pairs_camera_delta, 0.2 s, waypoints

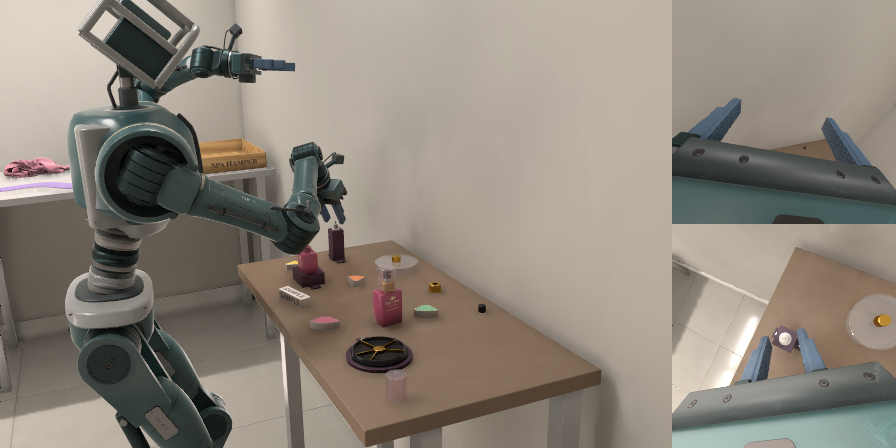R -5 -16 1770, 31 69 66, 85 11 -51, 36. L -124 -388 1680, 99 7 -13, -14 17 -98, 110. Base. Camera 595, -4 -96 -28

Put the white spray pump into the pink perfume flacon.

R: position x=+5 y=+9 z=+9 rotation rx=+0.5 ry=-0.1 rz=-0.3 grip=-8 | L: position x=+0 y=+0 z=+0 | base forward=-1 left=+0 turn_left=+0.0
